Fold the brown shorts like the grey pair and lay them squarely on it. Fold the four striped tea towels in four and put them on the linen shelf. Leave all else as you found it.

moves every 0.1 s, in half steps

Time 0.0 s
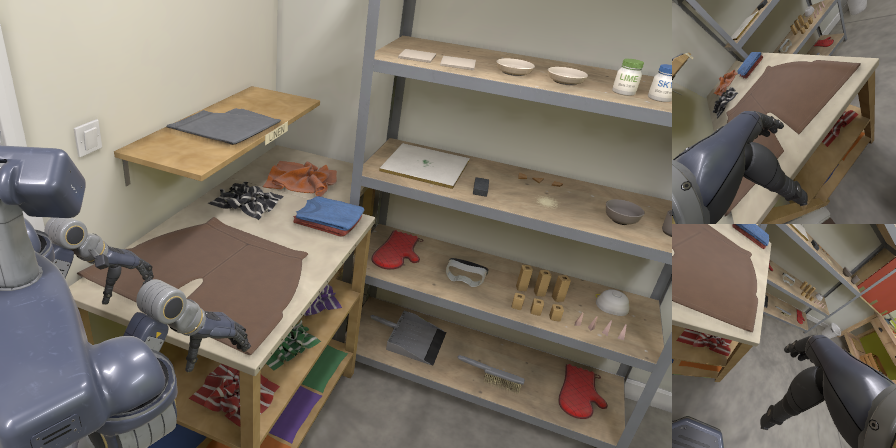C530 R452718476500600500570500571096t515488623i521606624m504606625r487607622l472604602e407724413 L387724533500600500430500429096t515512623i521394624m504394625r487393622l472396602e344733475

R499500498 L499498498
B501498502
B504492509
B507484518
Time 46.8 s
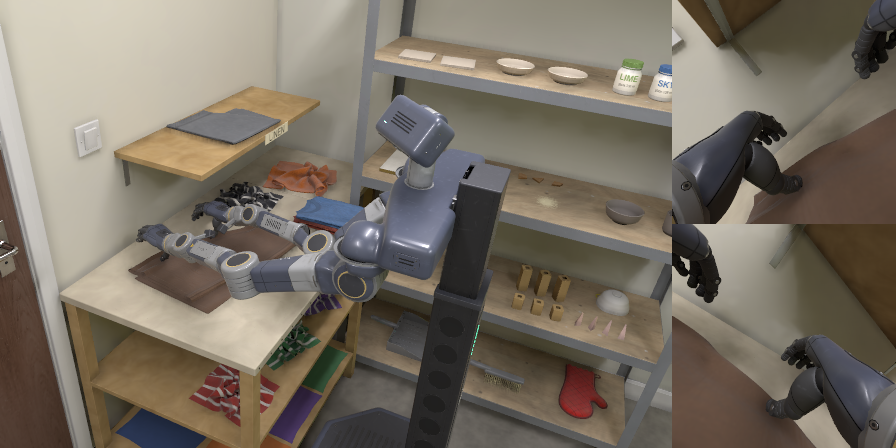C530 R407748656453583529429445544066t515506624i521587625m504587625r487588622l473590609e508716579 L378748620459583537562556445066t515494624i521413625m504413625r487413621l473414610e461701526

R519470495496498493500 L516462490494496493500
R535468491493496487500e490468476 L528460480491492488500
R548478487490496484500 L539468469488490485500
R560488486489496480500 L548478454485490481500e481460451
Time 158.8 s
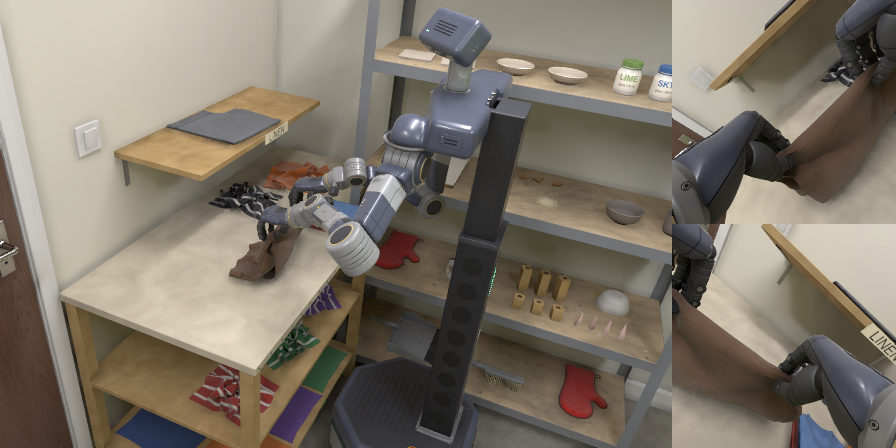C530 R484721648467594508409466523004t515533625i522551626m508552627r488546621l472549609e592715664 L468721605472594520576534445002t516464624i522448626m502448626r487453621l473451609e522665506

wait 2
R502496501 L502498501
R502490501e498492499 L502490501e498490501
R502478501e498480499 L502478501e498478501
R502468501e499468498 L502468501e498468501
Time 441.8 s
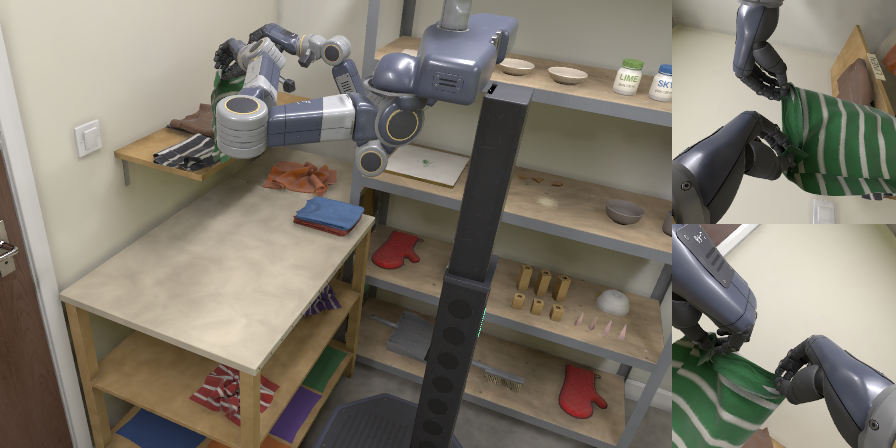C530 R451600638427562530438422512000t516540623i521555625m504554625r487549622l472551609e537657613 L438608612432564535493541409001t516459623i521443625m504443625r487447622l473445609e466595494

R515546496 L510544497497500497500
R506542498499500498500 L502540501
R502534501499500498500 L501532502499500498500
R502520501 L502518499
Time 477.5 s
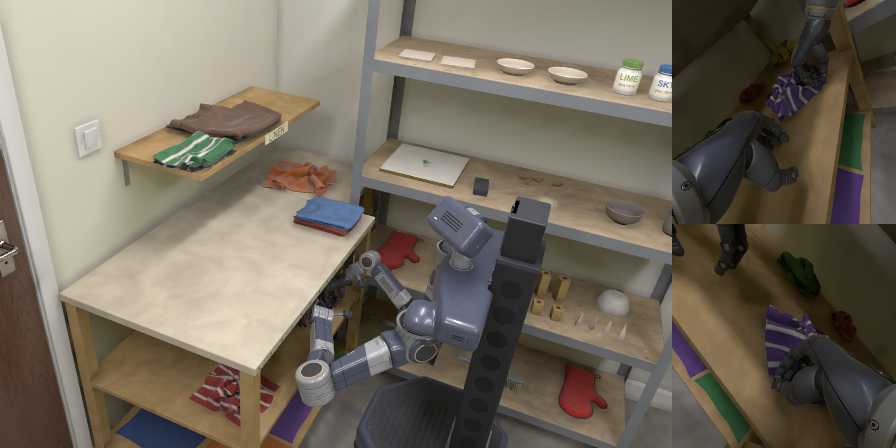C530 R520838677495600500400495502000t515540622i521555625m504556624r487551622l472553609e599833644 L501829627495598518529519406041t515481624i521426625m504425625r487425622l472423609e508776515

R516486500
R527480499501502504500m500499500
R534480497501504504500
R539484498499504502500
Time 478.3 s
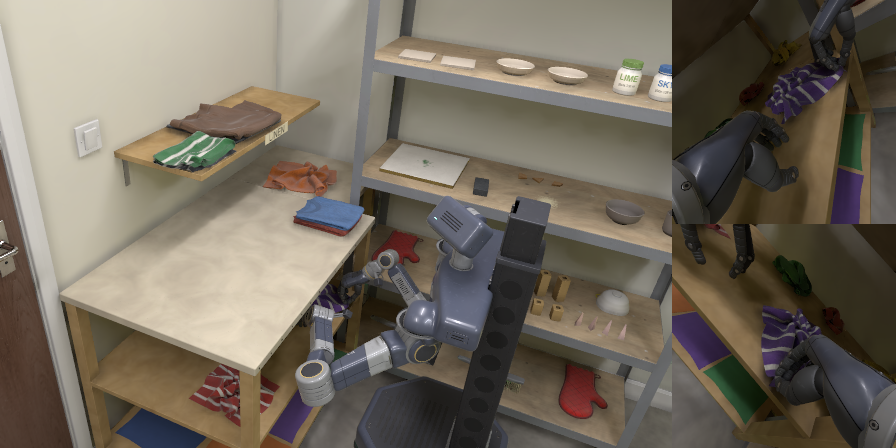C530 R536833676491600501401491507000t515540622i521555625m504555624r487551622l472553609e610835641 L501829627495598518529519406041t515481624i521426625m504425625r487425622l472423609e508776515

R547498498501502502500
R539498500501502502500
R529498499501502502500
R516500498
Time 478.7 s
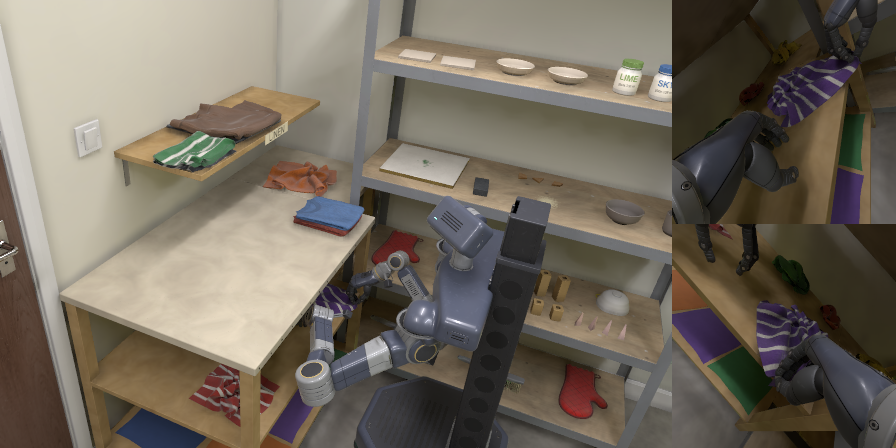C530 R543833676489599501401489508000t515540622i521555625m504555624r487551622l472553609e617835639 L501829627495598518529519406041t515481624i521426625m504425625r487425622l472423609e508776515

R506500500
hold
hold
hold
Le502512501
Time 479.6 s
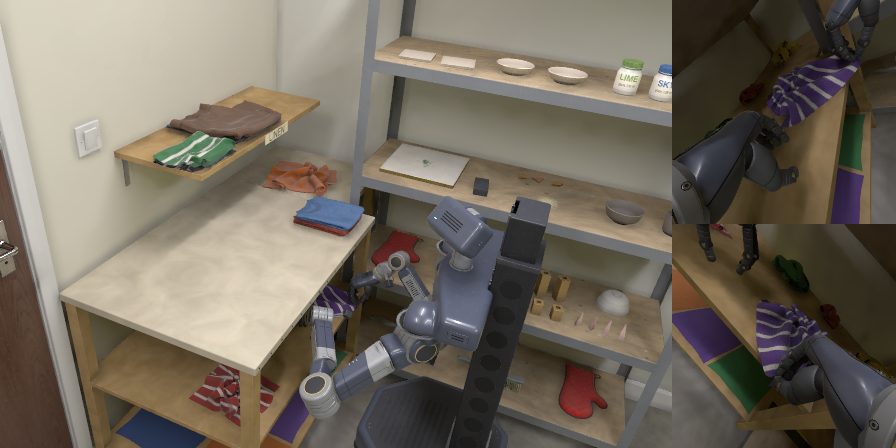C530 R543833676490599501401489508000t515540622i521555625m504555624r487551622l472553609e618835639 L501829627495598518529519406041t515481624i521426625m504425625r487425622l472423609e512789515

Le535574514
Le538572517
Le539568523
Le540564527
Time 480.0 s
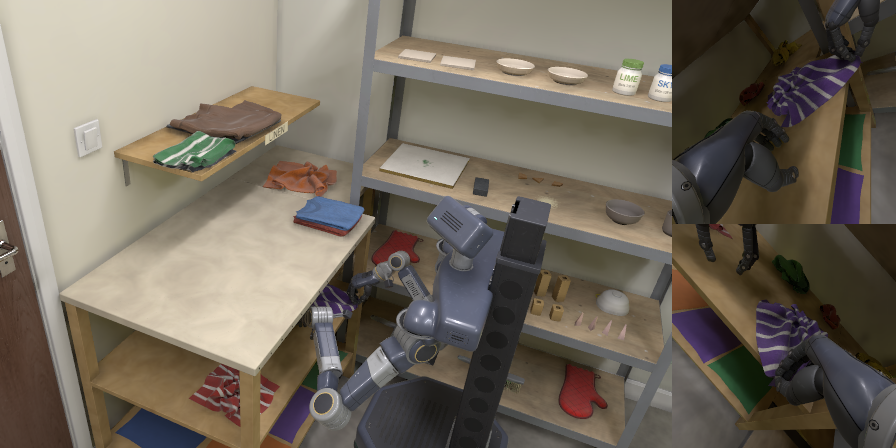C530 R543833676489599501401489508000t515540622i521555625m504555624r487551622l472553609e618835639 L501829627495598518529519406041t515481624i521426625m504425625r487425622l472423609e521805519

Le541560531
Le534546526
hold
hold
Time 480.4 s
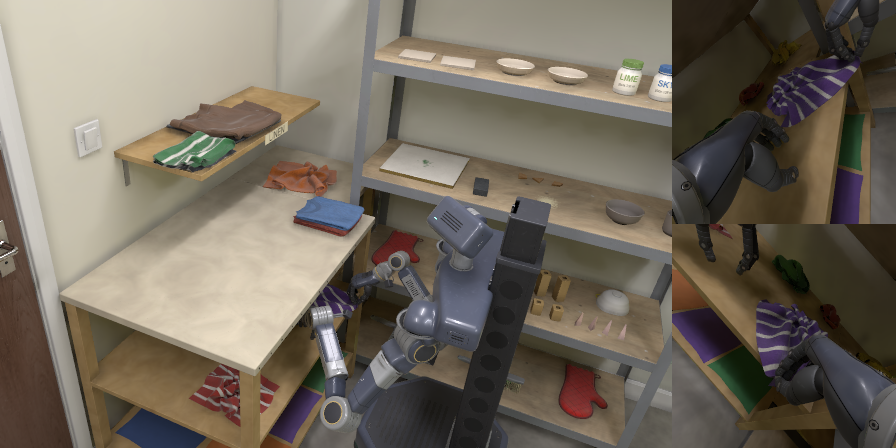C530 R543833676490599501401489508000t515540622i521555625m504555624r487551622l472553609e618835639 L502829627495598518529519406041t515481624i521426625m504425625r487425622l472423609e527814524

hold
hold
R499498498 L499498496 B500500498
R495500495498498501500 L498500492500498500500 B500500495
R491500490 L496500486500496500500 B500500492
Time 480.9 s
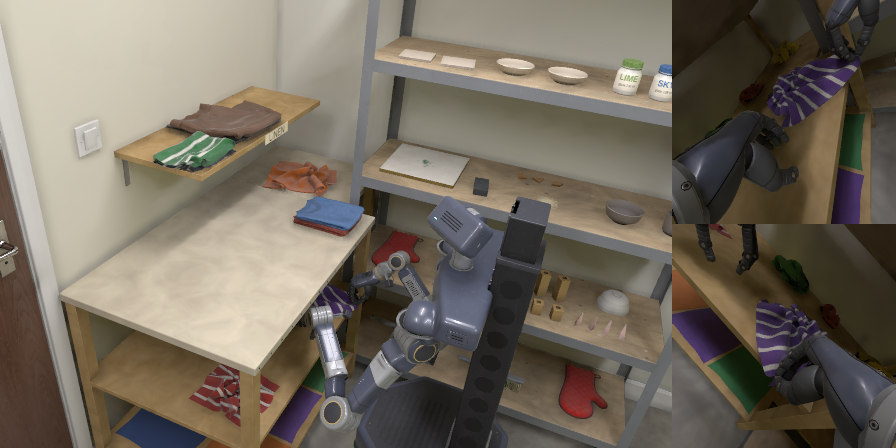C530 R543833676489599501401489508000t515540622i521555625m504555624r487551622l472553609e618835639 L501829627494598518529519406041t515481624i521426625m504425625r487425622l472423609e527814524

R488498487500496500500 L497498482500496500500 B500500489
R484498486502494499500 L496498478500494500500 B500500487
R481500484500492500500 L493500473500494500500 B501500484
R478498481500492500500 L492500471500494500500 B501500482
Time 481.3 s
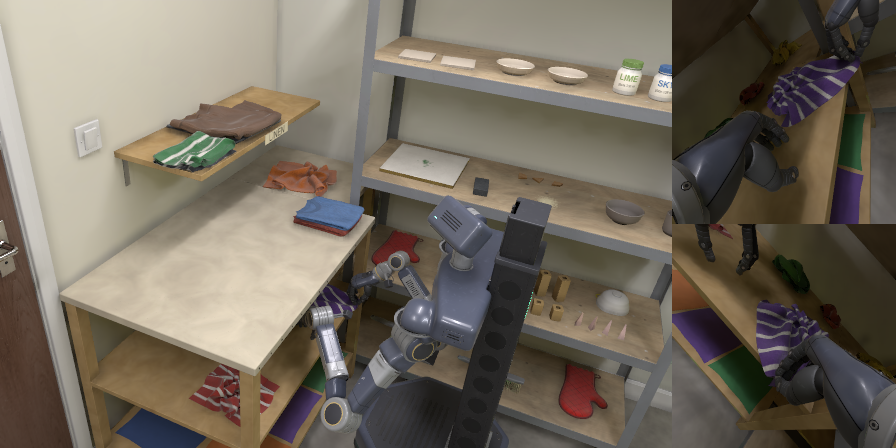C530 R543833676490599501401490508000t515540622i521555625m504555624r487551622l472553609e618835639 L502829627494598518529519406041t515481624i521426625m504425625r487425622l472423609e528815524

R478498479500492500500 L492500469500492500500 B501500480
R478500479501492502500 L491498467500490500500 B500500479
R475500477501492502500 L491498465500492500500 B500500478
R475498477500492500500 L491500465500492500500 B501500478
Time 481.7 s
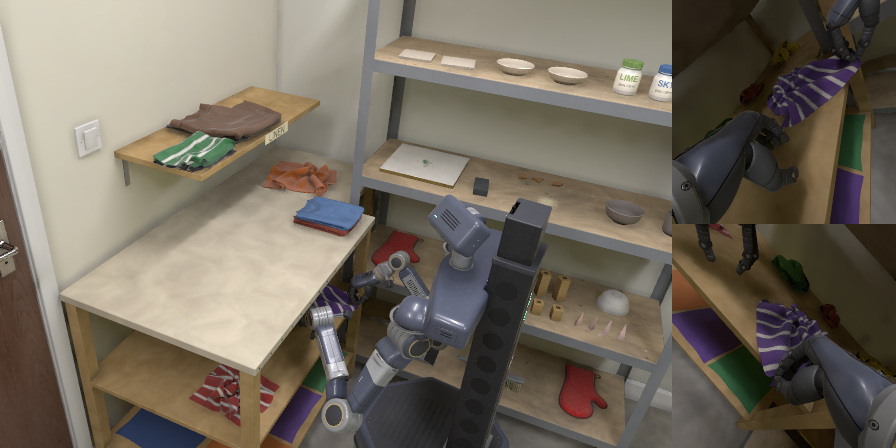C530 R544833676489599501401489508000t515540622i521555625m504555624r487551622l472553609e619835640 L502829627495598518529519406041t515481624i521426625m504425625r487425622l472423609e529817526

R475498477500492500500 L491498465500492500500 B501500479
R476500479500492500500 L489500468498492501500 B501500479
R478498481500492500500 L492498469498492501500 B501501480
R480500480498492501500 L492498471500492500500 B500501482
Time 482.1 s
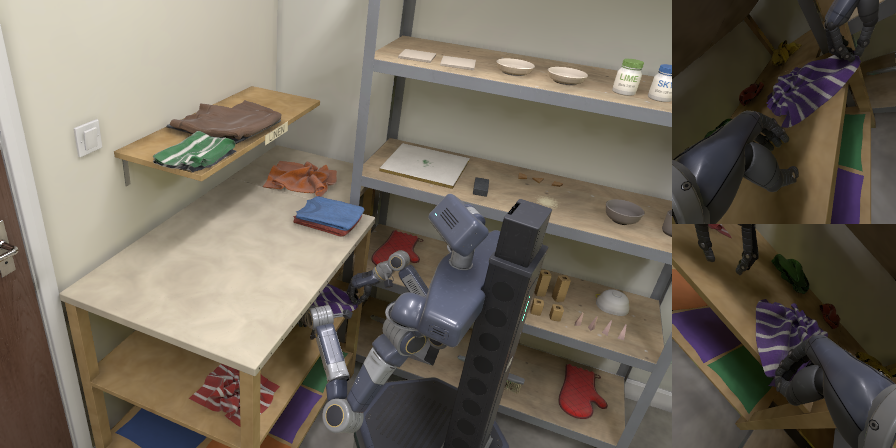C530 R543833676490599501401490509000t515540622i521555625m504555624r487551622l472553609e619835641 L501829627494598518529519406041t515481624i521426625m504425625r487425622l472423609e529819527

R483500482501494502500 L493500473500494500500 B500500484
R486498487501494502500 L496498478500494500500 B500500486
R489498490 L496498485e507500488 B501500489
R492498492500496500500 L497500488500498500500e503498489 B501500492
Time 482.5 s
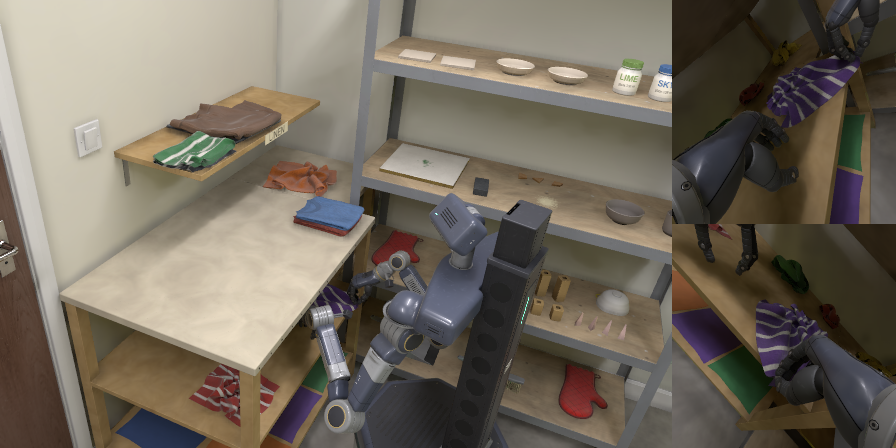C530 R544833676489599501401489509000t515540622i521555625m504555624r487551622l472553609e620835641 L502829627495598518529519406041t515481624i521426625m504425625r487425622l472423609e530820528

R495500495 L498500492 B500500495
hold
hold
hold
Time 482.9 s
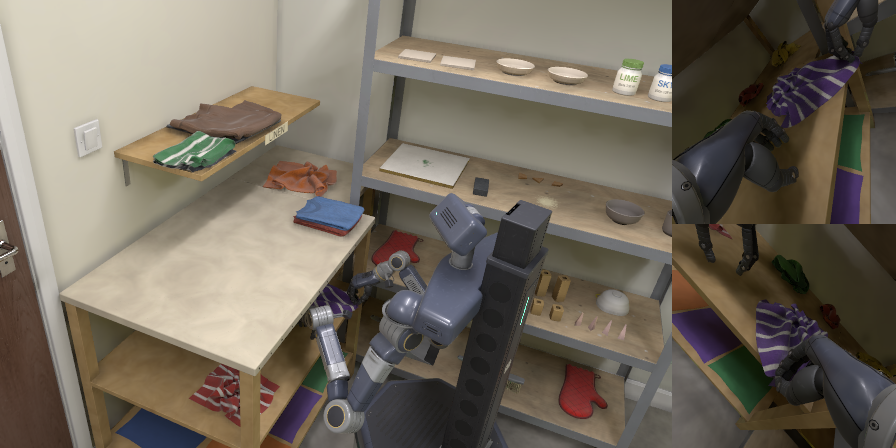C530 R544833676489599501401489508000t515540622i521555625m504555624r487551622l472553609e621835641 L502829627495598518528519406041t515481624i521426625m504425625r487425622l472423609e530820528

hold
L499500504500506500500t500498500i500501500r500501499l500501500
L499500511498514501500t500494500i500503500m500501500
L496500516498520501500t500498500i500501500m501500500
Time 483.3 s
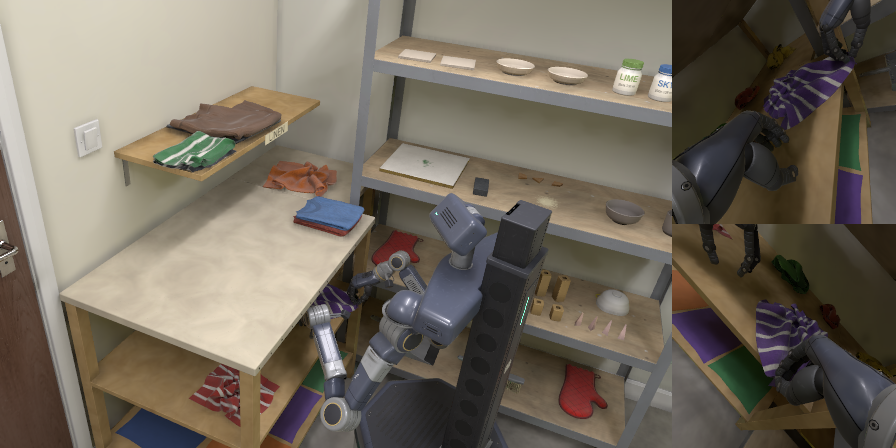C530 R544833676489599501401489508000t515540622i521555625m504555624r487551622l472553609e621835641 L501829629496598518522518404036t515478624i521427625m504426625r487426621l472424609e528819528

L493498520498526501500t500494499i500503499m500502500
L493498522498528501500t500502500i500499500
L493500522498528501500
L493500522498528501500i500499501
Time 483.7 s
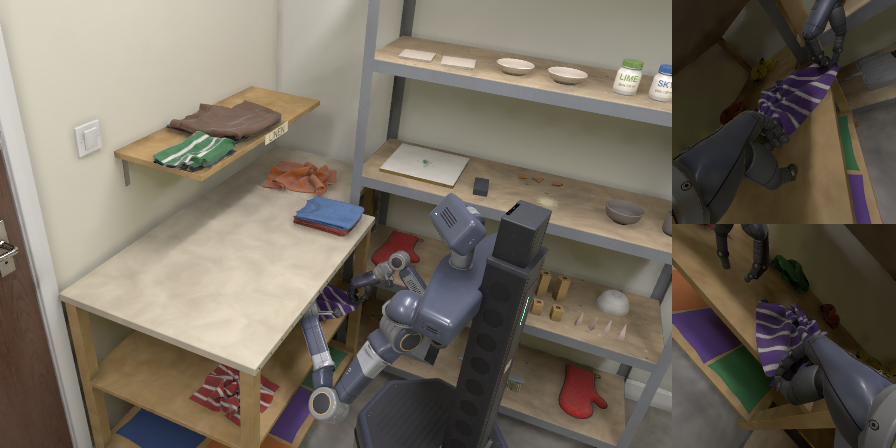C530 R544833676489599501401489508000t515540622i521555625m504555624r487551622l472553609e621835641 L500829634500599516501516401036t515478624i521427625m504427625r487427621l472424609e519813531

L493498522498528501500
L496500524498528501500
L493500522500528500500
L493500522498528501500
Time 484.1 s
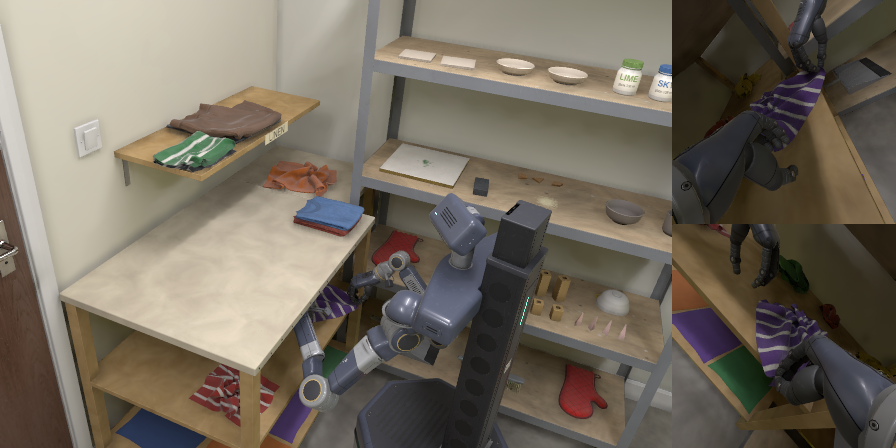C530 R544833676489599501401489508000t515540622i521555625m504555624r487551622l472553609e621835641 L498829639503599515479515403037t515479624i521427626m504427625r487427621l472424609e512808537

L493498522498526501500
L496498518498522501500
L497498513500516500500e482482519
L500500506
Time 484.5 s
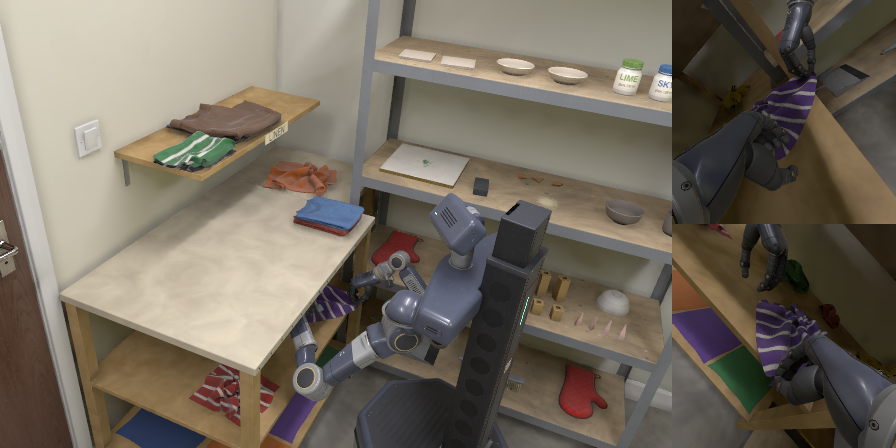C530 R544833676489599501401489508000t515540622i521555625m504555624r487551622l472553609e621835641 L497829643505599513465514407037t515479624i521427626m504427625r487427621l472424609e506804543

L500500500500502500500
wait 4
L500498500
hold
hold
L500500500
hold
hold
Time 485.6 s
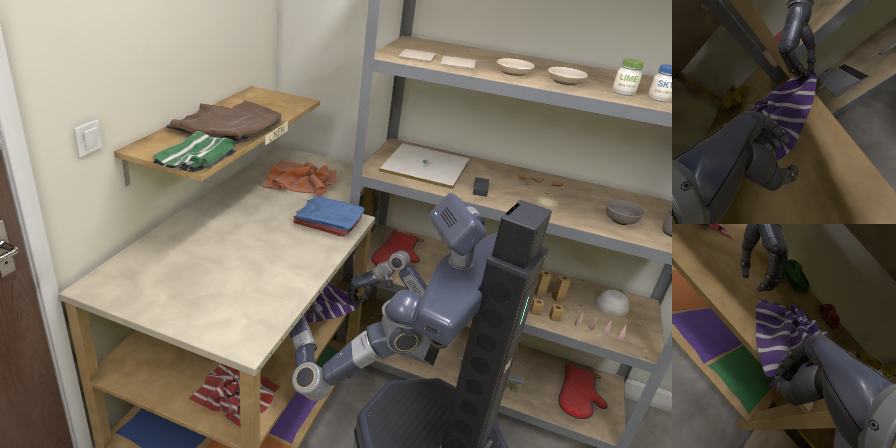C530 R544833676489599501401489508000t515540622i521555625m504555624r487551622l472553609e621835641 L497829643505599513465514407037t515479624i521427626m504427625r487427621l472424609e506803543

L502500506498506501500
L501500510498512501500
L498498517499518502500
L497500519497524503500
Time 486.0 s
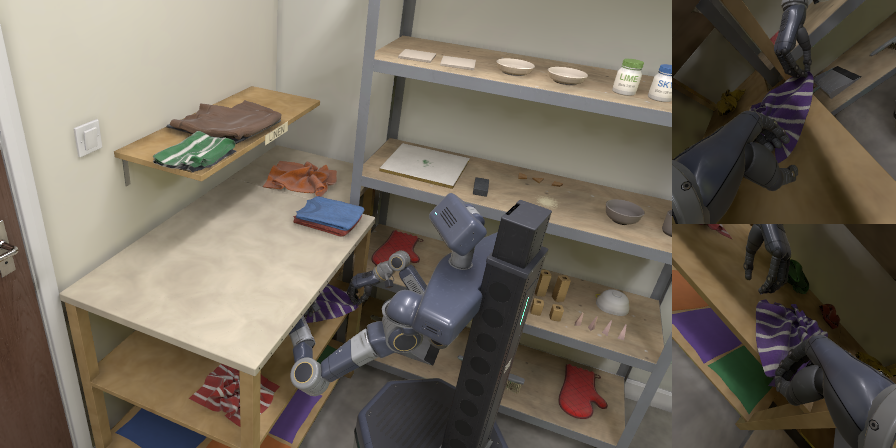C530 R544833676489599501401489508000t515540622i521555625m504555624r487551622l472553609e621835641 L496830645505599511457513411037t515479624i521427626m504427625r487427621l472424609e504801547

L497500521497528503500
L497500519497528503500
L499500519497526503500
L501500518497526503500
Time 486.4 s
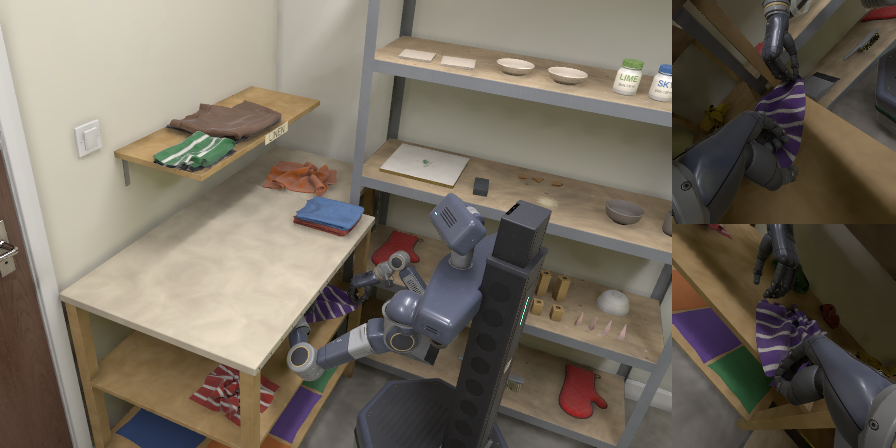C530 R544833676489599501401489508000t515540622i521555625m504555624r487551622l472553609e621835641 L496830649506600507439509421037t515479624i521427626m504427625r487427621l472424609e501796557

L500502516497528503500
L500502515497526503500
L500502515497526503500
L500504515497528503500
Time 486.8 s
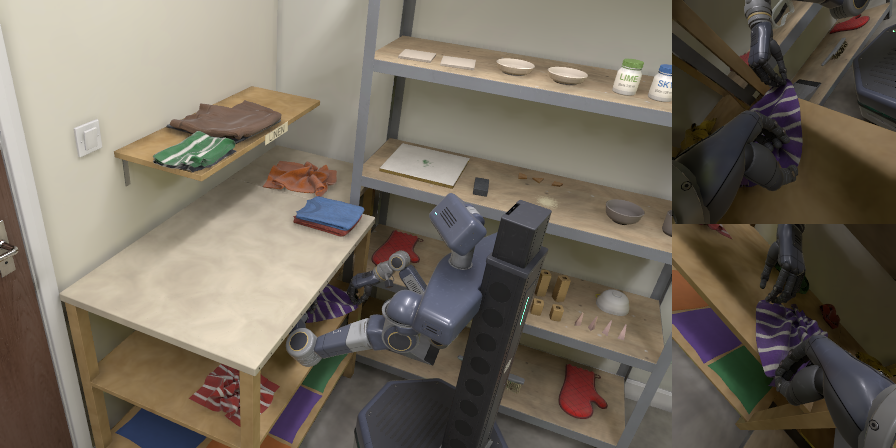C530 R544833676489599501401489508000t515540622i521555625m504555624r487551622l472553609e621835641 L495831652505600504424506435037t515479624i521427626m504427625r487427621l472424609e499792567

L501504512499528502500e499474542
L501502510499526504500
L503504510499526504500
L503504510499526502500
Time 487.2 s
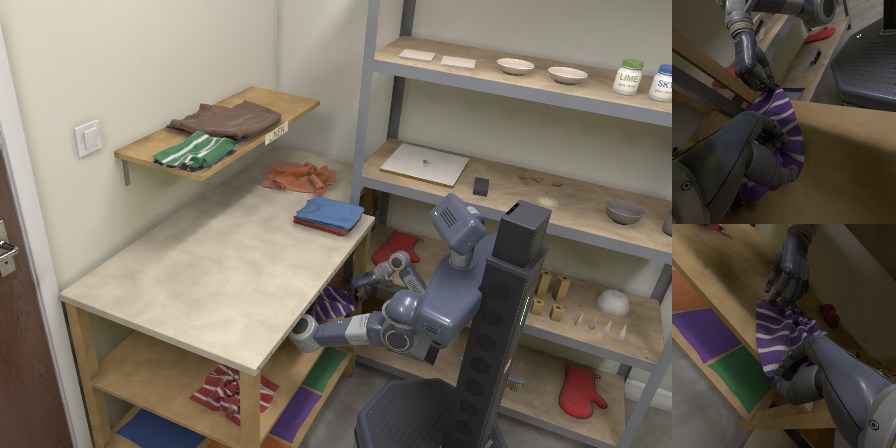C530 R544833676489599501401489508000t515540622i521555625m504555624r487551622l472553609e621835641 L495832655503600502412503453037t515479624i521427626m504427625r487427621l472424609e499787576

L502504508499522502500
L502502506499514502500
L502500501500508500500
L499498498500502500500
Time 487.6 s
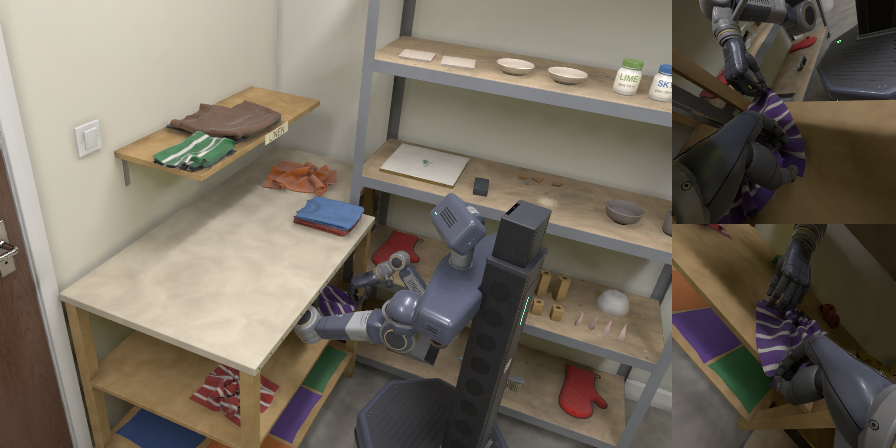C530 R544833676489599501401489508000t515540622i521555625m504555624r487551622l472553609e621835641 L496833656502600501407502464037t515479624i521427626m504427625r487427621l472424609e501784582

hold
L502500499
hold
L502504499500502500500
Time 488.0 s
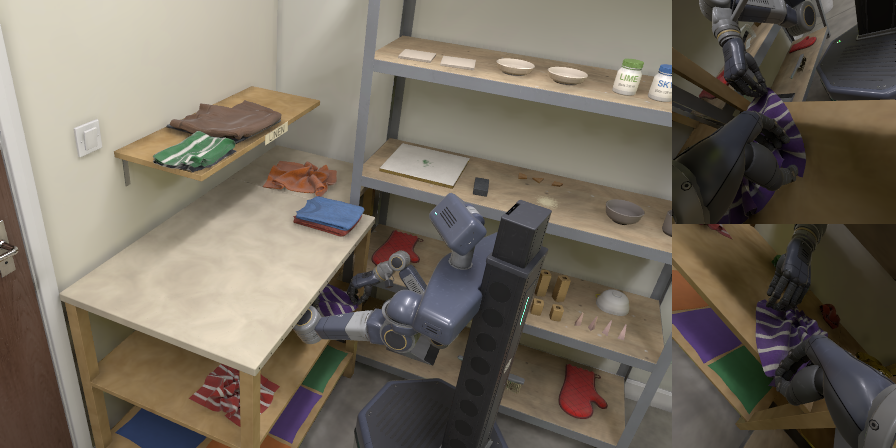C530 R544833676489599501401489508000t515540622i521555625m504555624r487551622l472553609e621835641 L496833656502600501407502464037t515479624i521427626m504427625r487427621l472424609e501784582

L504506499
L506512498500504500500
L504516499501506502500
L504516499500506500500
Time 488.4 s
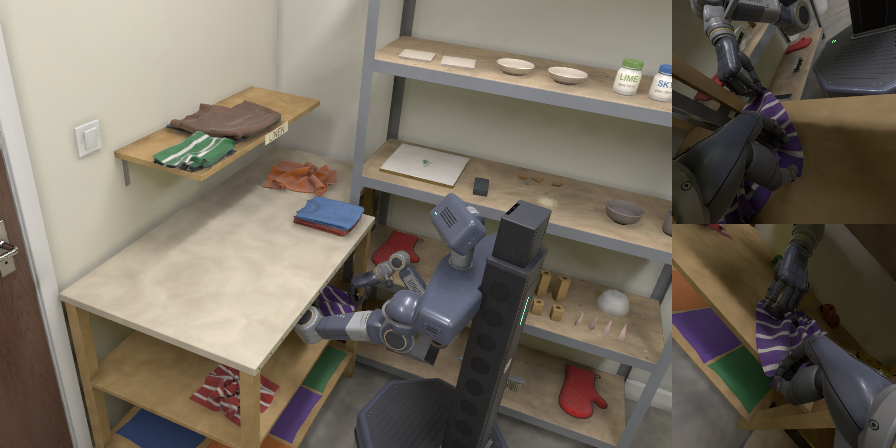C530 R544833676489599501401489508000t515540622i521555625m504555624r487551622l472553609e621835641 L496836656502600501405502467037t515479624i521427626m504427625r487427621l472424609e501785583

L504516499500504500500
L502512499
L500510500
Lr501500501
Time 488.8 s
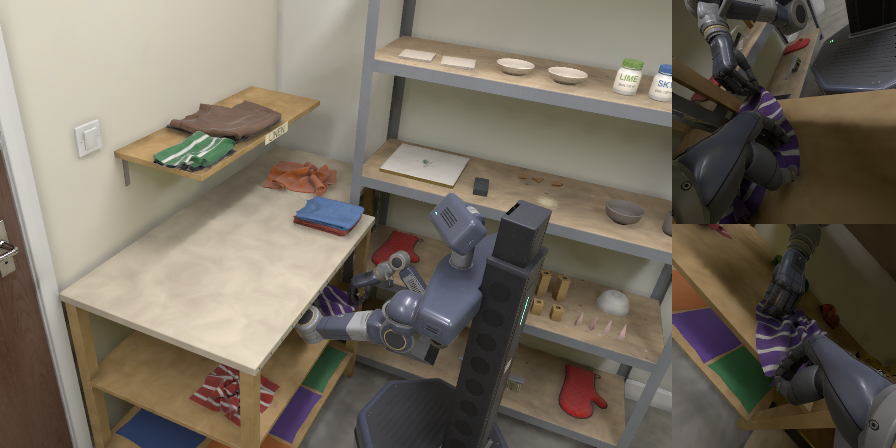C530 R544833676489599501401489508000t515540622i521555625m504555624r487551622l472553609e621835641 L496838656502600501405502469036t515479624i521428626m504427625r487427621l472424609e502786584

Li500499499
hold
Lt500501501
Lm501499501
Lt500498501i500503501m500503501r499505500l500505500
Lt499496500i500510500m500505500r499506500
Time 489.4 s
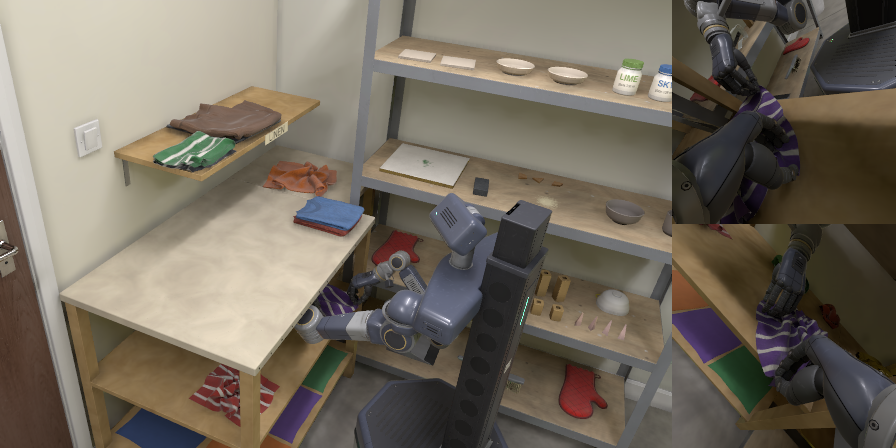C530 R544833676489599501401489508000t515540622i521555625m504555624r487551622l472553609e621835641 L496838656501600500405501469035t516478625i521428625m504428626r488429622l472427609e502786584

Lt499495500i500510500m500506500r500506500l500505500
Lt499494500i500506500m500506500r500506500l500505500
L504506499i500502500m500505500l500505500
Lt500498499m500501499r500505500l500506500
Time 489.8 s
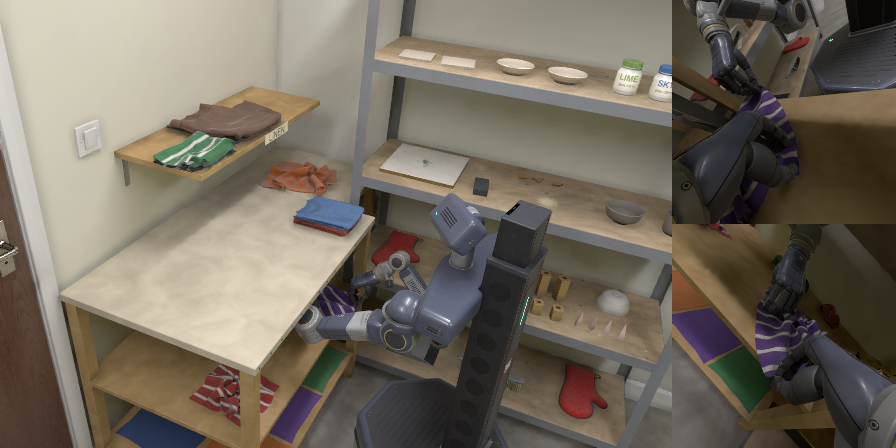C530 R544833676489599501401489508000t515540622i521555625m504555624r487551622l472553609e621835641 L496838656501600500405501468026t515477625i521436625m504435626r487436622l472433609e502786584

Lt500491498i500504499m500502499r500506499l500507500
Lt501485496i500507498m500503499l500506500
Lt501481496i500508498m500504499r500504500
L504504501
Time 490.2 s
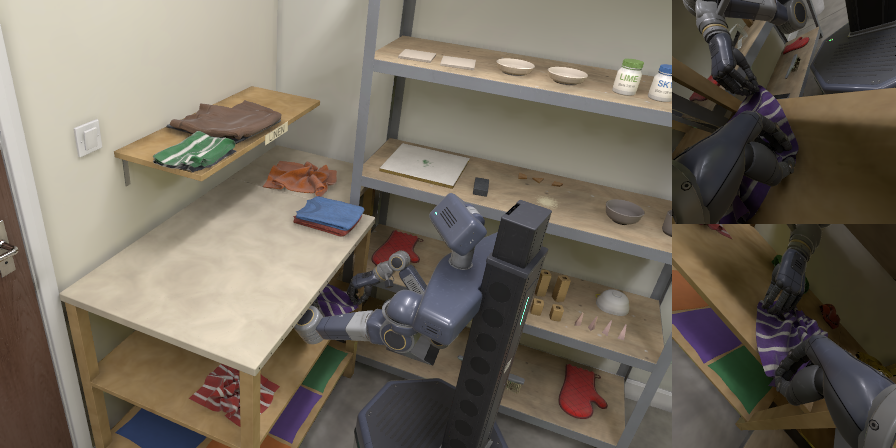C530 R544833676489599501401489508000t515540622i521555625m504555624r487551622l472553609e621835641 L496838657501600500405501469008t516464622i521443624m504438624r487441622l472439609e502786584

L504502501
L504500499i500503500m500502500r500502500l500502500
L504500499t500502501i500501501
L504500499t499504502i500500501r500502500l500503500
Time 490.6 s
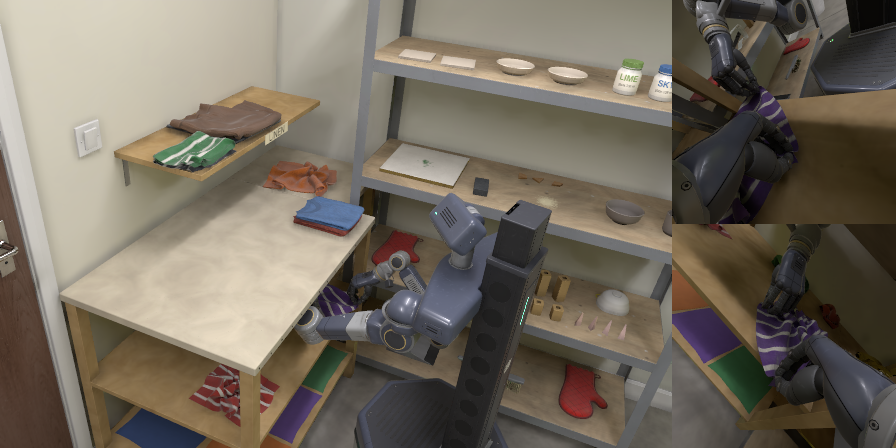C530 R544833676489599501401489508000t515540622i521555625m504555624r487551622l472553609e621835641 L497838657502600500405502469003t516461622i521445624m504440624r487443622l472441609e502786584

L504500499m500500501r500502500
L502500499t499504501i500498501r500502500l501502500
Lm500500501r500502500l501502500
Lt499504501r500502500
hold
Lt500502501
L500502500501500498500t500497500i500501500m500501500
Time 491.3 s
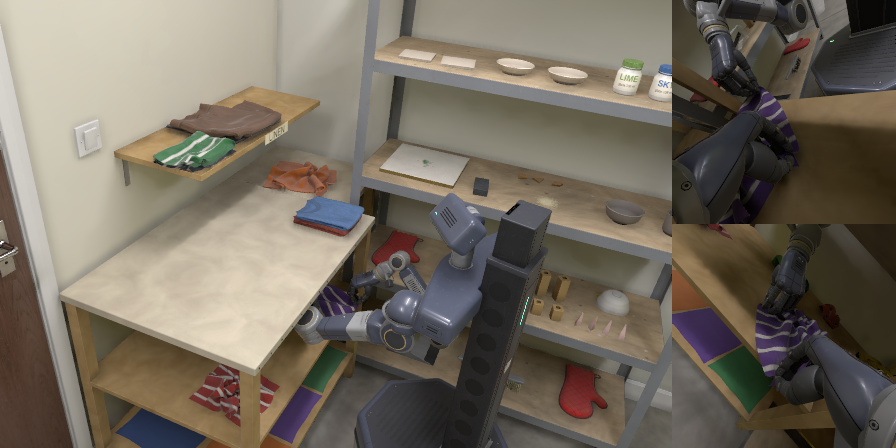C530 R544833676489599501401489508000t515540622i521555625m504555624r487551622l472553609e621835641 L497838657502600500405502469006t515464623i521445624m504441625r487447622l473444609e502786584

Lt501493498i500503499m500503499
L501502498501500496500i500504499r500501500l500501500
L502502499501500496500t500494498
hold
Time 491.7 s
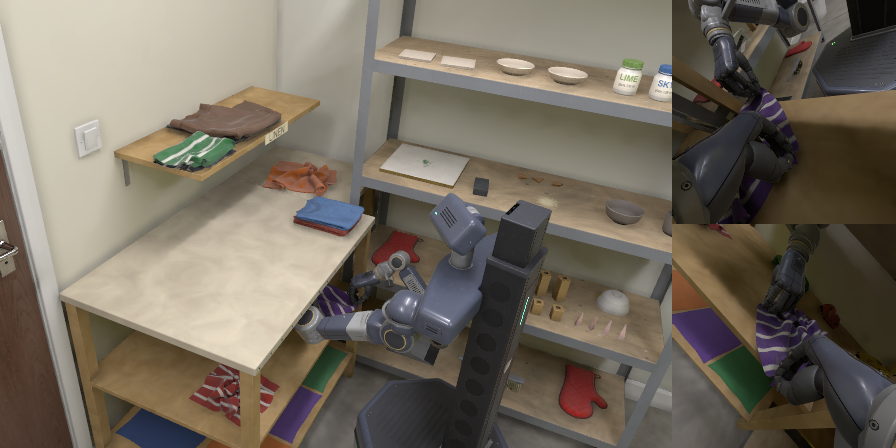C530 R544833676489599501401489508000t515540622i521555625m504555624r487551622l472553609e621835641 L497838657505600501405505468001t516461622i521446624m504443624r487447622l473445609e502786584

Lm500501500l500501500
Lt500495499
hold
Li499504499m500501500r500501500
Lt500494498l500501500
Lm500501500
Li500505499m500501500r500501500
Ll500501500
Lm500501500r500501500
Lt501493498m500501500l500501500
L501502498r500501500
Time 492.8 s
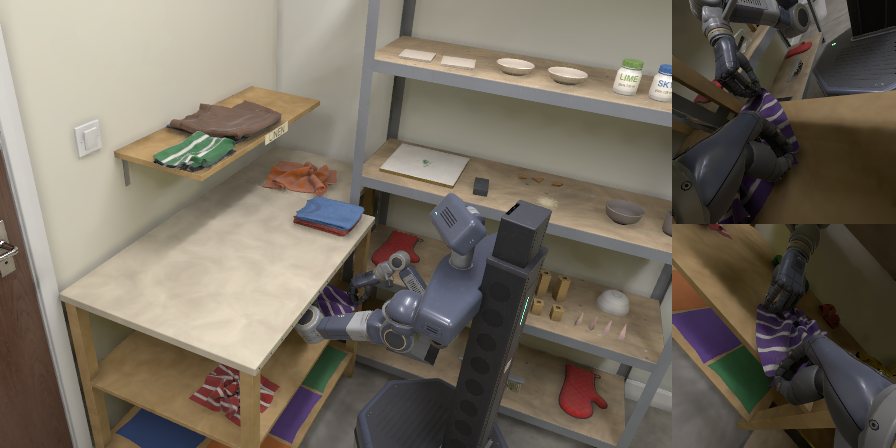C530 R544833676489599501401489508000t515540622i521555625m504555624r487551622l472553609e621835641 L497838657505600501405505469000t515461623i521447625m504446624r487449622l472448609e502786584

R501498496500498500500 L504494493500496500500i500505498m500501500l500501500
R500496494500494500500 L511486487500490500500
R500494492502490501500 L513484480502482499500t501493498r500501500e486516446
R499496490504488501500 L512488474502476501500
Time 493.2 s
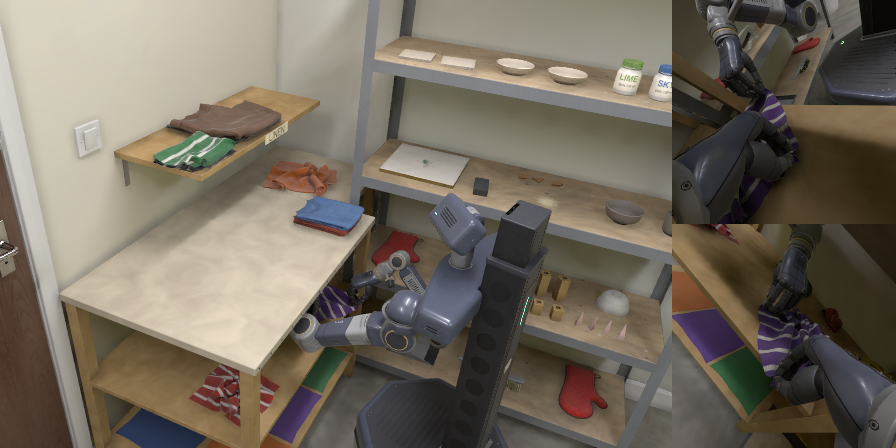C530 R544832675489599501401489503000t515540622i521555625m504555624r487551622l472553609e620835641 L499836654505600503409505459000t515460623i522447625m504447624r487450622l472448609e501789577

R499496488505488503500 L509490471504472501500t501493498m500501500
R499496488505488503500 L507492471504472501500
R499498490505488503500 L505494472504472501500t501493498i499506498l500501500
R499498490505488503500 L505498472504472501500r500501500
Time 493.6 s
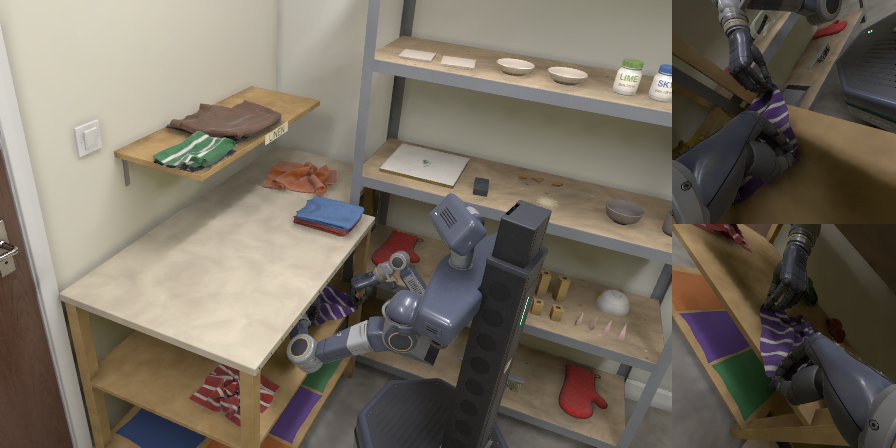C530 R543832673487599504401487493000t515540622i521555625m504555624r487551622l472553609e621835641 L500835648503600507420506441000t515459623i521446625m504447624r487451622l472449609e500795562

R499498488505488503500 L505498470504474501500
R497498488504486501500 L505496470502474501500t501492498i499507498
R497498490504486501500 L506496469502472501500m500501500e516520444
R497498490505488503500 L506494469505472503500t501492497l500501500
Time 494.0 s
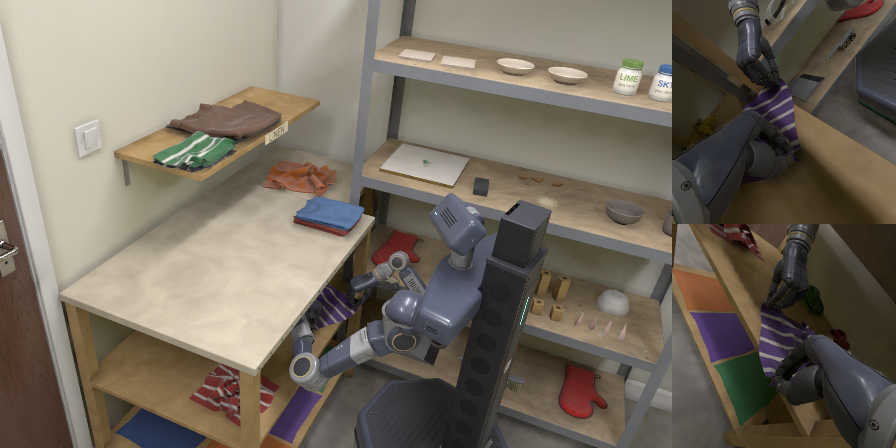C530 R542831671485599506402486483000t515540622i521555625m504555624r487551622l472553609e620835641 L501834641500600510434507425000t515459624i521446626m504447625r487452622l472449609e503801549

R497498488505488505500 L508494469507474504500t501491497i499508497m500502499r500501500
R497498488505488505500 L510494466507476504500m500503499
R496496491505488505500 L510494466505474505500l500501500
R496496491505486503500 L510492466506474507500
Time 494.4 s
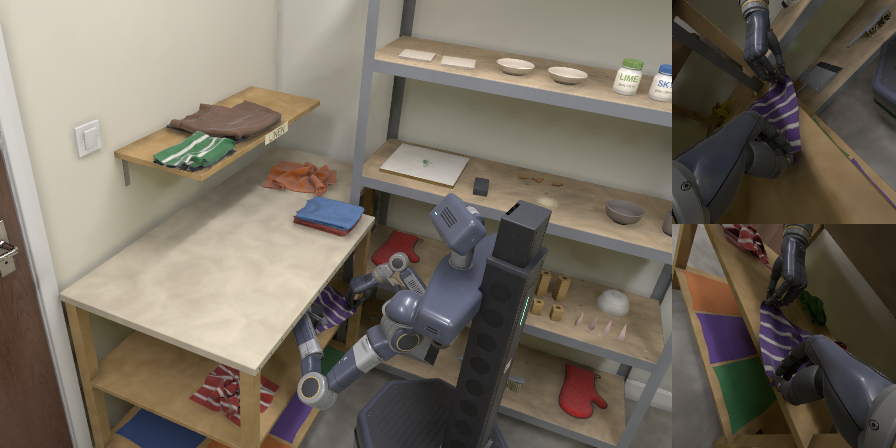C530 R541831668481598509405484473000t515540622i521555625m504555624r487551622l472553609e621835641 L503833634493599514450509414000t515459624i521447626m504447625r487452622l472450609e510807537

R496498491507486502500 L512492466508474506500
R493498489507488504500 L512492466507474504500e546526453
R493496489505488505500 L513492463507474504500
R493498489505488505500 L513492463506476507500
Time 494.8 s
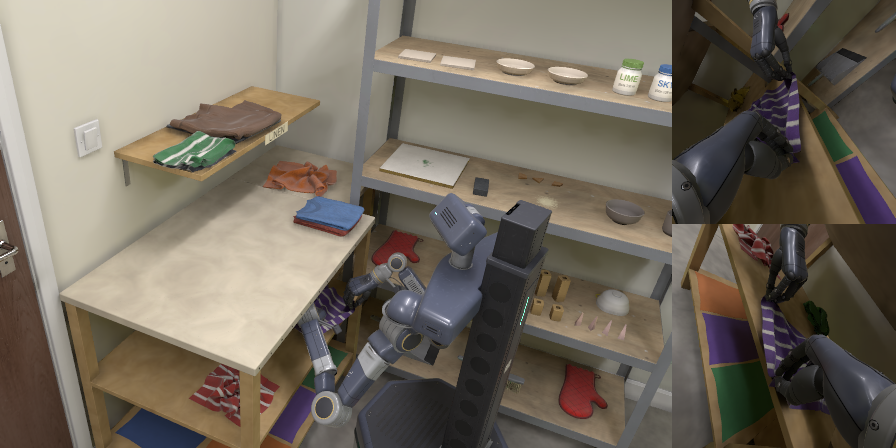C530 R539830666477597512409483463000t515540622i521555625m504555624r487551622l472553609e621835641 L505831626486597518468513406000t514459624i520447626m504447625r487452622l472451609e521813527

R494498491505490503500 L511494470505480505500
R495498495502492501500 L508494477505484503500
R497498497502494501500 L505496486501490502500
hold
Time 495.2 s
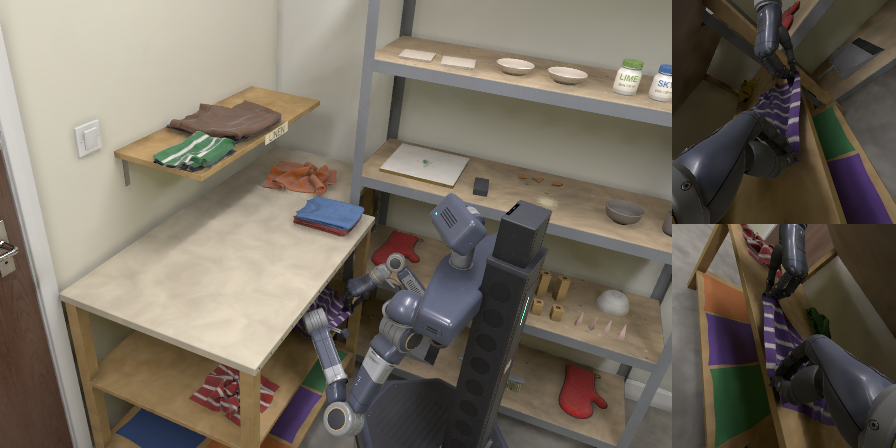C530 R538830665476596513411483457000t515540622i521555625m504555624r487551622l472553609e620835642 L506830622482597519477515404000t514459624i520447626m504447625r487452622l472451609e530817523

hold
hold
hold
hold
B496504504
